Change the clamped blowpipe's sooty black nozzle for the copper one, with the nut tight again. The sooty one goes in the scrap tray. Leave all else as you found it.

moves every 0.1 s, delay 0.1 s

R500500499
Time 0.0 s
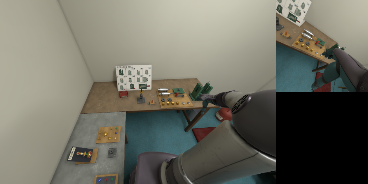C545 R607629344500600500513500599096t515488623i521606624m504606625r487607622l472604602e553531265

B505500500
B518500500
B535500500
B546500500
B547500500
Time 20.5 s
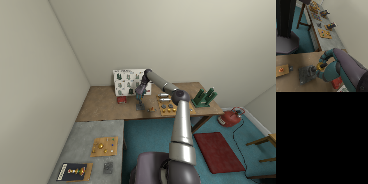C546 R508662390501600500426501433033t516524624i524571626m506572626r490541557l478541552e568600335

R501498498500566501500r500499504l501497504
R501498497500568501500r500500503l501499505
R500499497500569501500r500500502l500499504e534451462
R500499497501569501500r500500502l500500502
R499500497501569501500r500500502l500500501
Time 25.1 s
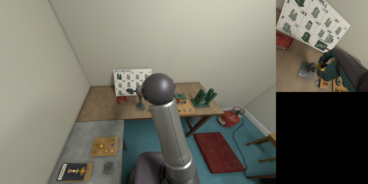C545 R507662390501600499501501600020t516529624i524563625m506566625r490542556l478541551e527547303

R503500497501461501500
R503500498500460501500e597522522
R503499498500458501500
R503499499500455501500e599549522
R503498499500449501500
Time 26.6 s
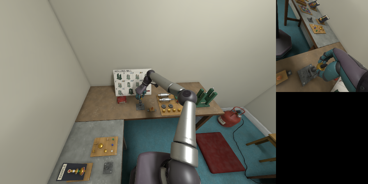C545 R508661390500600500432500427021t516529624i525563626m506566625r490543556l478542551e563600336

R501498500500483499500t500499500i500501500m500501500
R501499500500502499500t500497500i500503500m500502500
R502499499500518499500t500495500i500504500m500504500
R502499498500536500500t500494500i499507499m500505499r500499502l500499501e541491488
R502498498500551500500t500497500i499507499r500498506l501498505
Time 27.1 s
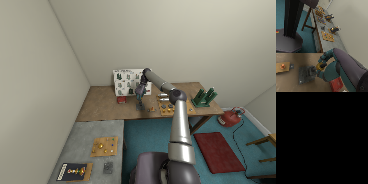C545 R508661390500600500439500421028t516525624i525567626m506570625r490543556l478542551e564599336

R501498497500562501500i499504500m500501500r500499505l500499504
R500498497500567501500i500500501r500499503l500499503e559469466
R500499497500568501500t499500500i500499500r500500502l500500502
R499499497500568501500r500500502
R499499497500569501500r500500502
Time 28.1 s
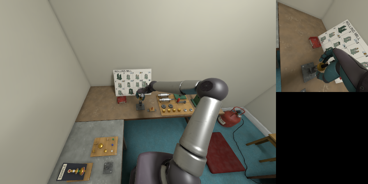C545 R507663389500600498436502577034t515523624i524572625m506572625r490541565l478540558e563555311

R501496501502542500500r500499501
R501495500502539500500l500499501e408482477
R501496501501539499500e411492477
R500496501501543499500e415501478
R500497501501547499500
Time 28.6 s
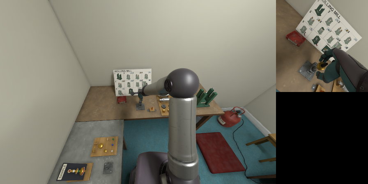C545 R507662390499600499491501600034t515523624i524572625m506572625r490540566l478539559e525547303

R500497501501553499500
R500497501501559499500
R500498501500564499500
R500498500500567498500
R500499500500568498500
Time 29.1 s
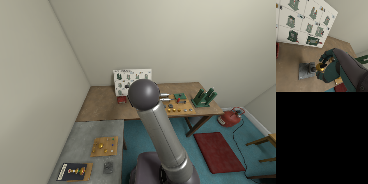C545 R508661391499600500566501575034t515523624i524572625m506572625r490540566l478539559e500556300

R500499499500568499500
R500500499499568499500
R501500498499568500500
R501500498498563500500t500504500i500496500m500495500
R501500498499553500500
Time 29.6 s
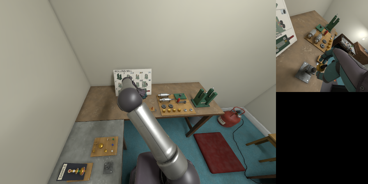C545 R508661391500600501599500487034t515523624i524572625m506571625r490540566l478539559e494576313

R501500497498538500500m500495500
R501500497499521500500t500503500i500496500m501500500
hold
R500499498t500498500i500496500
Ri500496500
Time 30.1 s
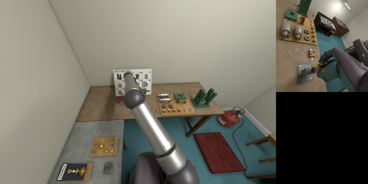C545 R508661391500600500585500447025t515527624i524565625m507568626r490540566l478539559e497583320

Rt500499500i500501500m499499500
Rt501506499i499499499m499497499r500500499l501500499
Rt501512498i499497499m499494498r500500497l501501498
R501499499500491500500t501513498i499495499m500494498l501501497
R501499499500479500500t501510498i499495499r500500497
R500499499500461500500t501511497i499494498m500494498r500500497l500500498
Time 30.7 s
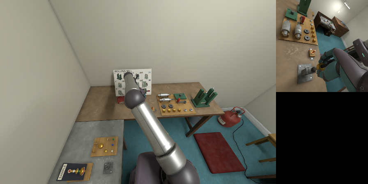C545 R508661391500600500587500451022t515529624i524564625m506567625r490540563l479540557e496581318

R500499498500447500500m500493498r500500497l500500498e490460465
R500499498500437500500r500500497l500500498
R500499498500433500500t500512497r500500497l500501498
R500499498500432500500t500513497l500501498
R500499497501432500500r500501498l500501498
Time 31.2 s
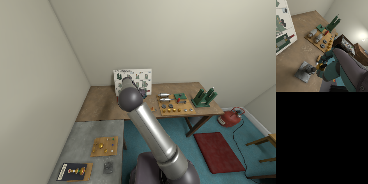C545 R508661391500600499596501528021t516528624i523564624m506565625r490540559l479540554e495563303

R500499497501432500500r500501498l500501498
R501499497501432500500
R501499497501437500500
R501499497500442501500t499513496i499494499r499501499l500501499
R502500497500448501500
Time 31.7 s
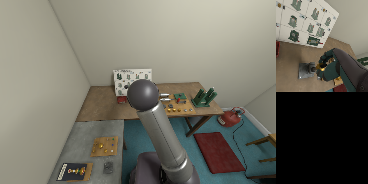C545 R507661390501600499532501595021t516529624i523564625m506566625r490541557l478541552e512549299

R502499498500454501500e581490521
R502499498501459501500t498511497i499492498r500502499
R502500499501462501500e588508522
R502500499500461501500e595519523
R503500499500459501500e598532523
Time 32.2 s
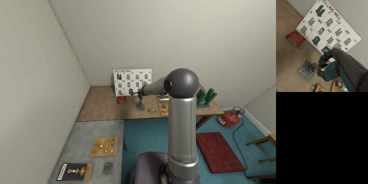C545 R507662390501600500468500595021t514530624i524564625m506567625r490543556l478542551e546548307

R503499499499457501500
R503499500499452502500
R503498500499444502500
R504498501499438502500t502512497i499495499e562583529
R504498501499434502500e530578532
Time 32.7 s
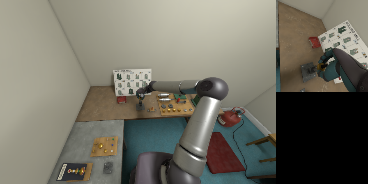C545 R507661390502600500415502552021t513529624i523563625m506566625r490543555l478542551e582572317

R504498501499432502500
R503499501499432501500
R503499501499432501500
R502499501499432500500
R502499501498438500500i499493498
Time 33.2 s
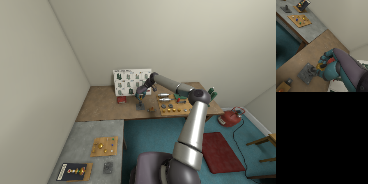C545 R508661390501600502409501459021t516529624i524564625m506566625r490543555l478542551e574594331

R502499500498447500500
R502499500498463500500t499506498i500496499m500497499
Rt499500500i499500500m500499500
R502499499499499500500t500498500i500502500m500502500
R502499499500516499500t500496500i499504500m500504500
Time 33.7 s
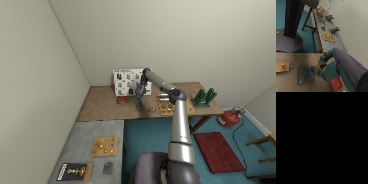C545 R508661390499600500449500414023t516528624i524566626m506567626r490543555l478542551e558600337

R502499498500533499500t499495500i500506500m500506500r500499502l500499501e537492490
R502499498500549500500t499495500r500496504l501498505
R502499497500560501500t499497500m500501500r500499505l500499503
R502498497500566501500r500499503l501498505
R501498497500568501500i500499500r500501505l500500503
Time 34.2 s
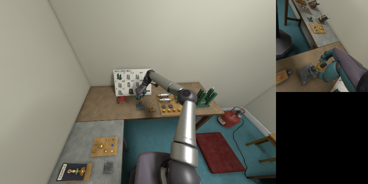C546 R508661390501600501411501455035t515523624i524572626m506572626r490541560l478541554e577593329

R500498497500569501500
R499499498500569502500l500500502
R499500498500569501500r500500502
R499501498500565501500
R500500498501559501500r500499501l501500501
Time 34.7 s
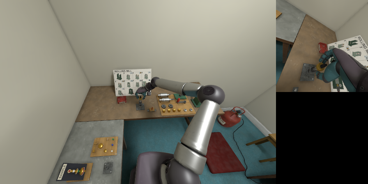C545 R507662390501600499413502549034t515522624i524571626m506572626r490541565l478540558e577566315

R501499499501553501500r500499501e412440476
R502497501501548500500l500499501
R501496501501543500500l500499501e403468477
R501495501501540500500e406480477
R501496501501539500500e411491477
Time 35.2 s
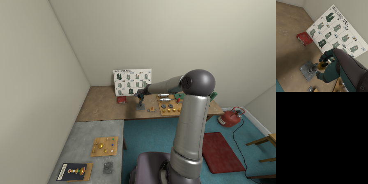C545 R507662389500600498467501594034t515522624i524571626m506572626r490540566l478539560e540547306

R501496501501543499500e412500477
R500497502501547499500
R500496502501552499500
R501496502501558499500
R501496502501564498500
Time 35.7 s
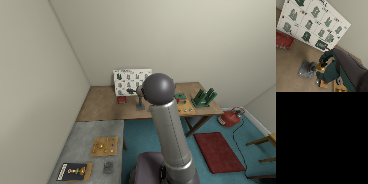C545 R507662390499600499530502595034t515522624i524571626m506572626r490540566l479539560e508550298

R500497502501567498500
R499498501501569498500e462543518
R500499500500569499500
R501499499500569499500
R501499499499568500500
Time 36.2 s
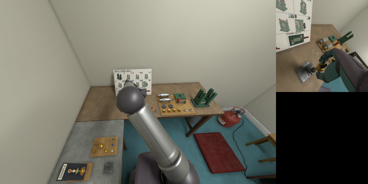C545 R508661391500600500596500530034t515522624i524571626m506572626r490540566l479539560e493567305

R500499498499564500500t500504500i500494500m500494500
R500499498499555500500
R501499498499541500500t500504500i500493499m500494499
R500499498499524500500t500504500i500493499m500494499
Ri500494500m500499500
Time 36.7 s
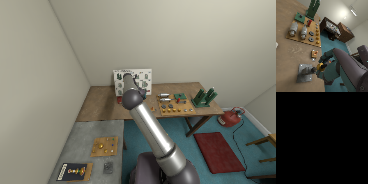C545 R508661391500600500588500452024t515526624i524564625m506567626r490540566l479539560e496583319

Rt500499500i500500501
Rt500505499i499499499m500496498l500500499
Rt501510497i499496497m500493497r500500497l501500497
Rt501514496i499493497m500492497
R500499499500491500500r500500497l501501497
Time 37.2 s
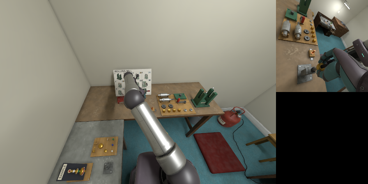C545 R508661391500600500585500448021t515528624i524563625m507566625r490540564l479539557e497583320

R500499499500479500500i499493498m499492497r500500497l501501497
R500499499501462500500r500500497
R500499498501447500500t500512497r500500497l500500498
R500498498500437500500r500500497l500500498
R500498497500432500500
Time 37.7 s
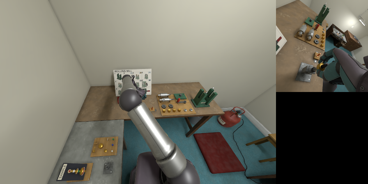C545 R508661391500600500600500498020t516529624i524563625m505566625r490540560l479540554e492572309

R500499497500431500500t499512497r500501498l500501498
R500499497500431500500
R500499496501431500500
R501499496501432500500t498512497r499501499l500501499
R501499496501436500500
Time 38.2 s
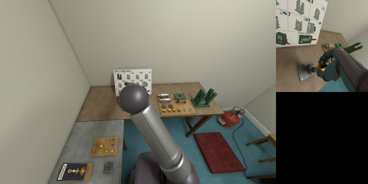C545 R507661391500600499557501582020t517529624i524562625m505565625r490541557l479541552e501554298

R502499496500442500500
R502499496500448500500t497512497r500501499
R503499497501454500500
R503499497501458501500e585497521
R503499497501460501500
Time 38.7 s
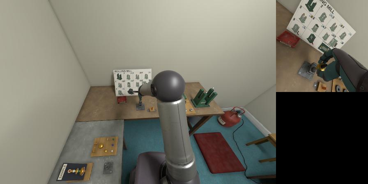C545 R507661390501600499486501599020t516529624i524563625m505566625r490542556l478542551e531546304

R503499498500460501500e594517522
R503499498500458500500
R503499498500456501500
R503499499500452501500
R504498500500445502500
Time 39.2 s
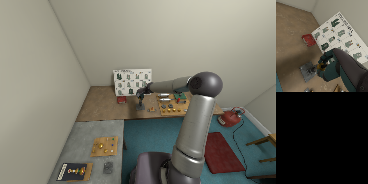C545 R507661390502600499432502573020t515529624i524562625m505566625r490542556l478542551e569558313

R505497500500438502500
R505497501500433502500
R505498501500432502500
R504498502500431501500
R503498502500431501500
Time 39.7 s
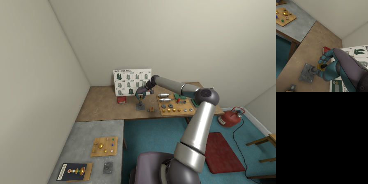C545 R508661390501600500401501489020t516529624i524563625m505566625r490542556l478542551e583589325

R502499502500431501500
R502499501500436501500
R501499501500446500500
R501498501499461500500t498506498i499496499m501495498
Rt500501500i500499500m500499500
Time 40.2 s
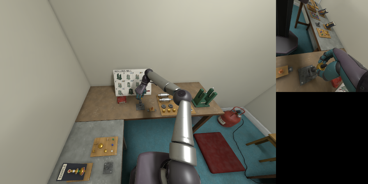C545 R508661390500600500442500418020t516529624i525563625m506566625r490542556l478542551e561600337

R501498500500496500500t500498500i500502500m500502500
R501499499500513499500t500496500i500504500m499504500
R502499499501530499500t499494500i499506500m500505500r500499502l500499501
R501499498500547500500t499495500i499506500r500500504e552486482
R502499498500559500500t499497500i499504500m501501500r500499503l500498505
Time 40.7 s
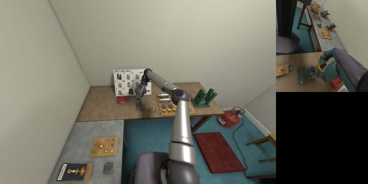C546 R508661390501600500427501432032t516524624i524570625m506572626r490541558l478541552e567598335

R501498497500566501500r500499506
R500498497500568501500e551462463
R500498497501569501500r500499504l501500502
R500499497501569501500i500499500r500500502l501500502
R499500497501568501500r500500502
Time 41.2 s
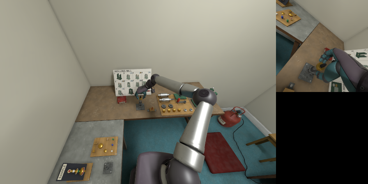C545 R507661390502600500402502521034t516523624i524572625m506572626r490540564l479539557e584581320

R499501497500565501500l500500502
R499501498501559501500
R500499499501553500500
R501497500502547500500l500500501e403449476
R501496501501543500500
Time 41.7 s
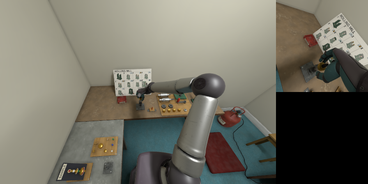C545 R507662389501600498450502586033t516523624i524571625m506572626r490540566l478539559e557552310

R501496501501540500500e407478477
R501496500501539500500e411489477
R501497500501542499500e415498477
R501497500501546499500
R501497501501551498500
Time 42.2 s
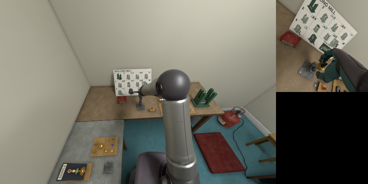C545 R507661390499600499507501600033t516523624i524571625m506572626r490540566l478539560e521547301

R500497502501557498500
R500497501501563498500e442529497
R500498501500566499500
R501499500500568499500
R501499500500568499500
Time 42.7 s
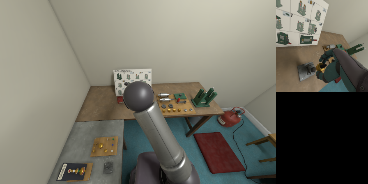C545 R508660391499600500582501558033t516523624i524571625m506572626r490540566l478539560e499558301

R500500499499568499500
R500500498499568499500
R501500498498565500500t499504500i500495500m500494500
R501500497498556500500
R501500497498543500500i500495500m500494500
